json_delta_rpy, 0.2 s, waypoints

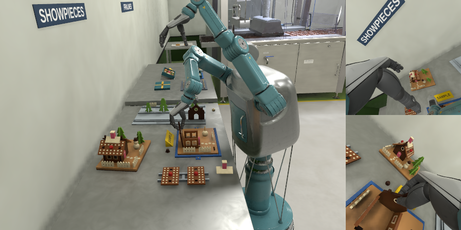R 502 64 111, -11 10 -99, 96 -24 -13, 3, tips 14 38 124, 20 56 125, 4 56 125. L 496 10 524, 6 0 -100, -100 0 -6, 96, tips 15 12 123, 21 -106 124, 4 -106 125. Base. Camera 747 1290 711, -16 -91 -39, -98 20 -6

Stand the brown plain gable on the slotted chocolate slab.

{"right": {"position": {"x": -2.1, "y": 3.8, "z": -0.1}, "rotation": {"roll": -1.7, "pitch": -1.3, "yaw": 0.5}, "grip": 0.00, "thumb": {"thumb_x": 0.7, "thumb_y": 14.9, "thumb_z": -5.7}, "index": {"index_x": -0.4, "index_y": -10.0, "index_z": -3.9}, "middle": {"middle_x": 0.2, "middle_y": -4.9, "middle_z": -2.2}}, "left": {"position": {"x": -0.5, "y": -0.4, "z": 0.3}, "rotation": {"roll": 0.1, "pitch": -0.1, "yaw": 0.0}}, "base": {"forward": -0.1, "left": -0.2, "turn_left": 0.0}}
